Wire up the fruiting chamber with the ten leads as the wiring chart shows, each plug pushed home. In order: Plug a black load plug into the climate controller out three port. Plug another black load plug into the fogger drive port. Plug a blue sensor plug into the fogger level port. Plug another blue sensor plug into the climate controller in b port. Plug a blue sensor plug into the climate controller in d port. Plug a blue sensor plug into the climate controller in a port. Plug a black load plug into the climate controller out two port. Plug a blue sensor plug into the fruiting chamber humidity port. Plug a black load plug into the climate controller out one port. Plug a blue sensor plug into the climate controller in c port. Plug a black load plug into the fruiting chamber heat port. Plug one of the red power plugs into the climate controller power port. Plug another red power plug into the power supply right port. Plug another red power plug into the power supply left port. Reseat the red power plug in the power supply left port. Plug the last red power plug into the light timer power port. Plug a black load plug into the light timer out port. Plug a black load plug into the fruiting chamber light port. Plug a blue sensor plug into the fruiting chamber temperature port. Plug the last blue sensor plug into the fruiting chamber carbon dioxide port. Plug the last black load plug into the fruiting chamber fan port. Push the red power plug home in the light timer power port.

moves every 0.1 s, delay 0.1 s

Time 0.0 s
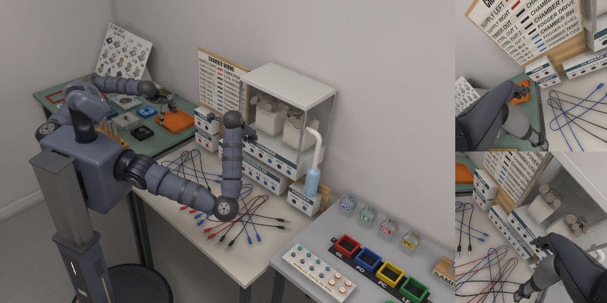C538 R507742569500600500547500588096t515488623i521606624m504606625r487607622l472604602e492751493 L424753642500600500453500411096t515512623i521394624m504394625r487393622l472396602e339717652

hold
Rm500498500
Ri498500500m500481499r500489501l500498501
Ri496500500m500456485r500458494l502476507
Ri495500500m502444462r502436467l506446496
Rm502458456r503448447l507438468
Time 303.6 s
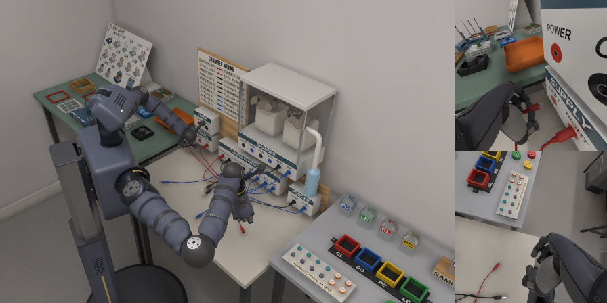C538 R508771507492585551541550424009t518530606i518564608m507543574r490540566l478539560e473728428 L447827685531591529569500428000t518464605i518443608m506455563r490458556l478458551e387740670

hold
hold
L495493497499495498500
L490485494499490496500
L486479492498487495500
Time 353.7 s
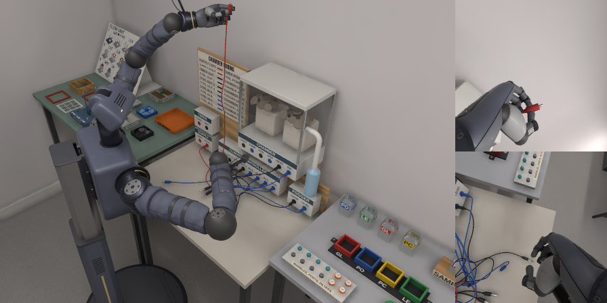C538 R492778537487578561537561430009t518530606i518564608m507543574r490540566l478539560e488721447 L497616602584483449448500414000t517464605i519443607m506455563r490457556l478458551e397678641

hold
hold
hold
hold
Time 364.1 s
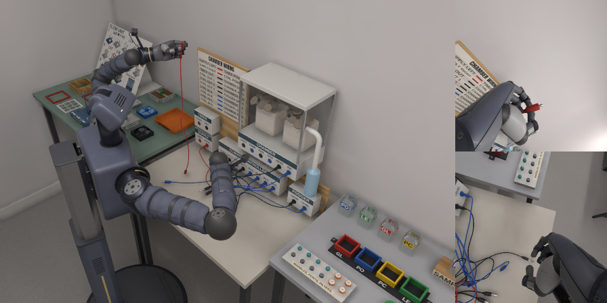C538 R492778537487578561537561430009t518530606i518564608m507543574r490540566l478539560e488721447 L452660626585483450449500414000t518464605i519443607m506455563r490457556l478458551e346716668

L520501486
L520501486
L520501486
L520501486
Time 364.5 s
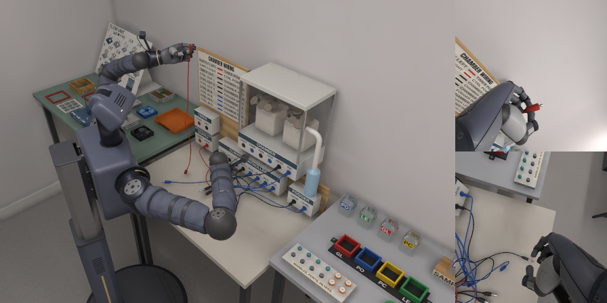C538 R492778537487578561537561430009t518530606i518564608m507543574r490540566l478539560e488721447 L461661620585483450449500414000t518464605i519443607m506455563r490457556l478458551e356711668

L517501488
L513501490
L507500495
L501500499
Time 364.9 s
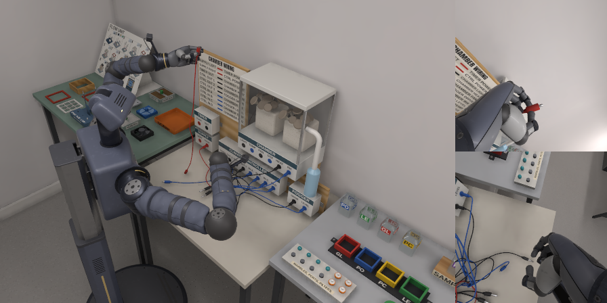C538 R493778537487578561537561430009t518530606i518564608m507543574r490540566l478539560e488721447 L467661615585483450449500414000t518464605i519443607m506455563r490457556l478458551e365707668

L499500500
hold
hold
hold
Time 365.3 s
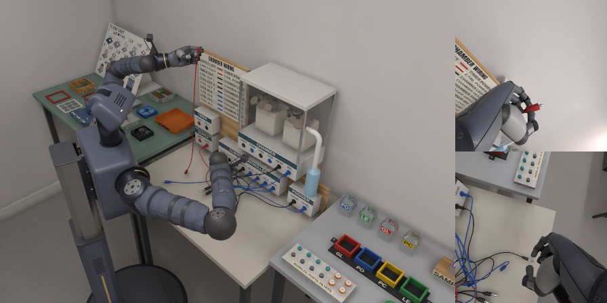C538 R492778537487578561537561430009t518530606i518564608m507543574r490540566l478539560e488721447 L467661615585483450449500414000t518464605i519443607m506455563r490457556l478458551e365706667

hold
L491501506e487504501
L482503512e475510503
L471506519e465518503
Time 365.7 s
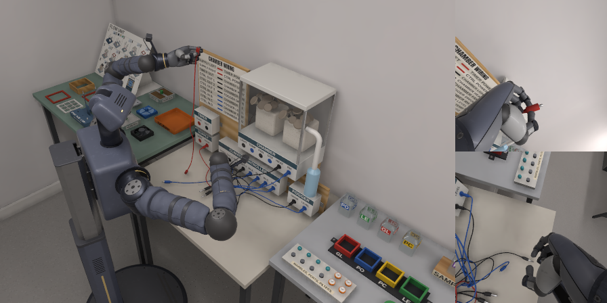C538 R493778537486578561537561430009t518530606i518564608m507543574r490540566l478539560e488721447 L465662616585483450449500414000t518464605i519443607m506455563r490457556l478458551e363707668

L463508525
L459511529500500501500
L459516530500499503500
L463522530500498505500
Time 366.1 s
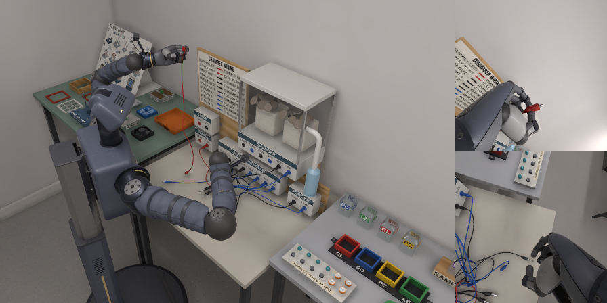C538 R492778537487578561537561430009t518530606i518564608m507543574r490540566l478539560e488721447 L449666628585484450449499414000t518464605i519443607m506455563r490457556l478458551e346718668

L467528530499497508500
L474535529498496511500
L480540528498495513500
L486544526497494514500
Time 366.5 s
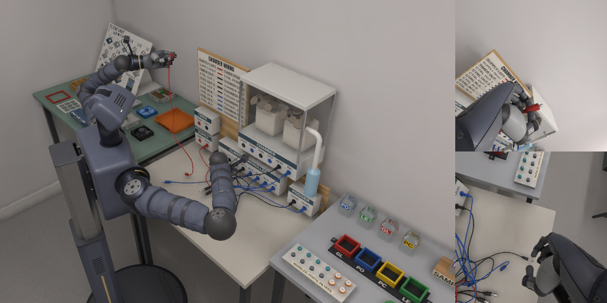C538 R492778537487578561537561430009t518530606i518564608m507543574r490540566l478539560e488721447 L436680641589494455455491411000t518464605i519443607m506455563r490457556l478458551e327732663

L491546524497494516500
L495547522497493517500e489511492
L497548521497493517500e493508494
L498548520497492517500e494506496
